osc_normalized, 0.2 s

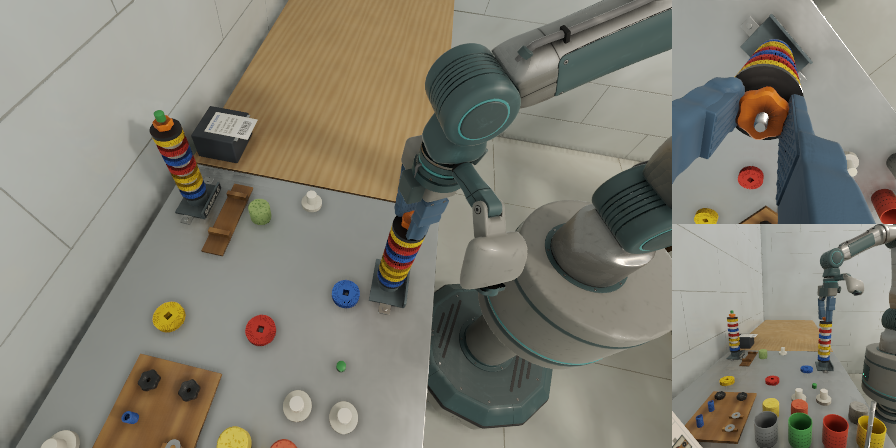R 388 248 239, 0 0 -100, -70 72 0, 29. Camera 384 591 714, 21 -51 -83, -90 -44 4

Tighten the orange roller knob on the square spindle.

[0.033, 0.020, 0.000, 0.000, 0.000, -0.682, 1.00]
